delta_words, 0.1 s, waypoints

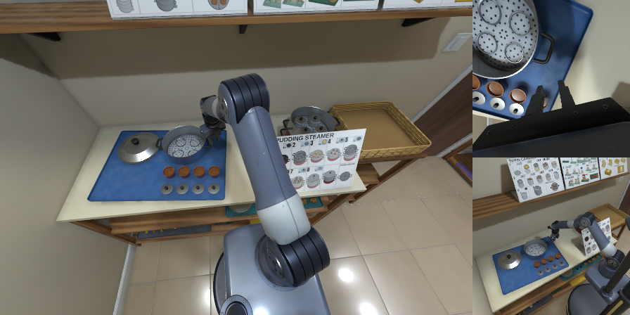R -109 665 581, -4 100 6, 80 -1 61, 29. Base. Head -6 54. Camera 1593, 0 81 58, 100 0 0

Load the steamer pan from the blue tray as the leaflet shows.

R left 52 down 10 near 10 tipnear 1 ccw 7 tipright 1 B500500500 E504500
